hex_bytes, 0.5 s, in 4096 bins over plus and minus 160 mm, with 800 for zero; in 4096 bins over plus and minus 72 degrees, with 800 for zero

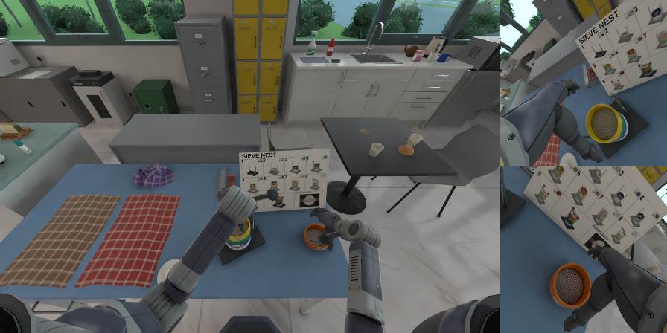R 289 722 341, -1 100 0, -21 0 98, 96, tips 15 -28 114, 21 121 114, 4 122 115, -13 123 112, -29 119 91. L -47 561 344, 0 100 0, 27 0 -96, 96, tips 15 25 115, 21 -119 116, 4 -119 118, -13 -119 114, -28 -116 93. Base. Head 0 45. Camera 1604, 0 71 71, 100 0 0

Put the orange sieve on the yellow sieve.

7FA7FF85180080080000080080080080080080080080080080080080080080080064180E7E2800800800000800800800800800800800800800800800800800800800800800800800800
